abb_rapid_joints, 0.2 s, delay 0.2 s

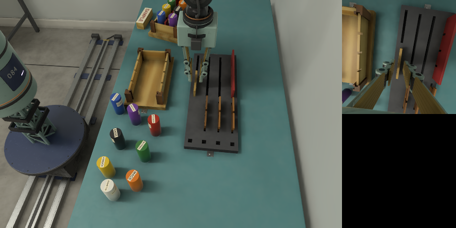R joints 0 52 85 0 44 89, 924 -6 64, 0 0 -100, 100 2 0, 27. Torso joints 156. Camera 968 -684 775, -13 56 -82, 99 14 -5
MoveAbsJ [0.4,51.7,84.7,-0.1,43.7,88.7], vmax, fine, tool0;
g_MoveTo 27.2;
Set_torso [155.5];

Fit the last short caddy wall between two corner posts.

MoveAbsJ [0.4,53.5,85.0,-0.1,41.6,88.7], vmax, fine, tool0;
g_MoveTo 27.0;
